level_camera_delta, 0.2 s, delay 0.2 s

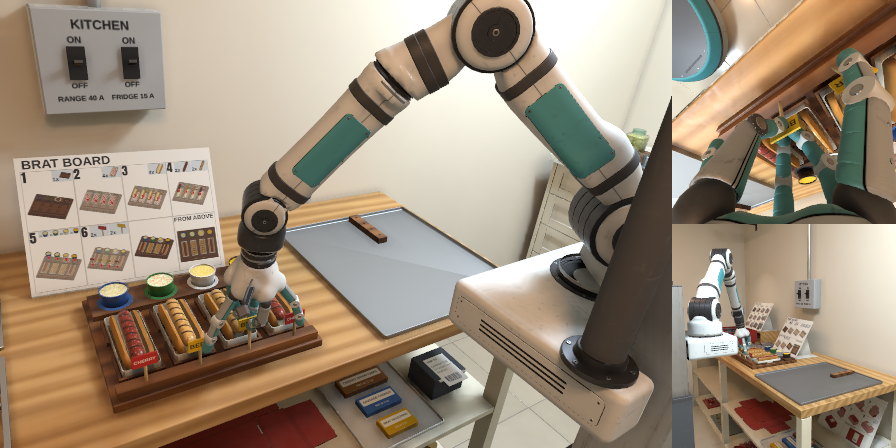R -106 588 764, -10 99 13, -52 -17 83, 1, tips 0 -6 145, 89 -29 145, 5 8 147, -6 8 148, -89 -29 145. Base. Camera 688, 4 44 90, 100 -9 0

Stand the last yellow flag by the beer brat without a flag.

R500509500500500500499t499514491i501500500m489485488r509489491l500500500 B500500500
